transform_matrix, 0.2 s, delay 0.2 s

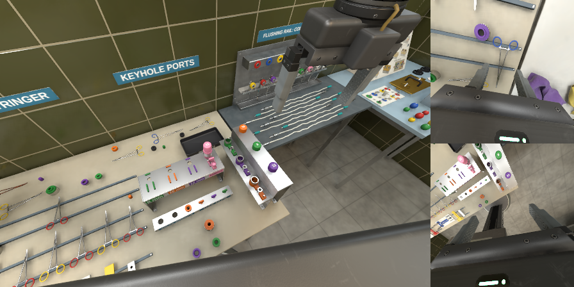R 328 -205 522, 0 0 -100, 0 -100 0, 110. L 329 815 99, 0 0 -100, -26 96 0, 56. Base. Camera 124 -10 700, 61 -9 -79, -14 -99 0
right matrix: 1.000 0.000 0.002 0.328 0.000 -1.000 0.002 -0.205 0.002 -0.002 -1.000 0.522; gripper: 0.110
left matrix: -0.965 -0.262 -0.001 0.329 -0.262 0.965 0.000 0.815 0.001 0.000 -1.000 0.099; gripper: 0.056
base: 0.000 0.000 0.000

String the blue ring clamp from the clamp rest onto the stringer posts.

right matrix: 1.000 0.000 0.002 0.328 0.000 -1.000 0.003 -0.205 0.002 -0.003 -1.000 0.522
left matrix: -0.956 -0.292 -0.002 0.329 -0.292 0.956 -0.001 0.815 0.002 -0.001 -1.000 0.047; gripper: 0.037
base: 0.000 0.000 -0.001
